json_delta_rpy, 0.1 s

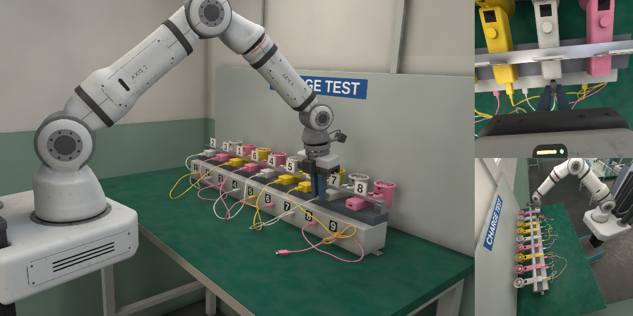R 620 -284 122, 16 -3 -99, -18 -98 0, 11. Base. Camera -308 -822 472, 72 66 -23, 68 -73 2

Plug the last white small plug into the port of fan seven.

{"arm": {"position": {"x": 3.6, "y": -0.7, "z": 0.4}, "rotation": {"roll": -0.1, "pitch": -0.4, "yaw": 0.0}, "grip": 0.00}}
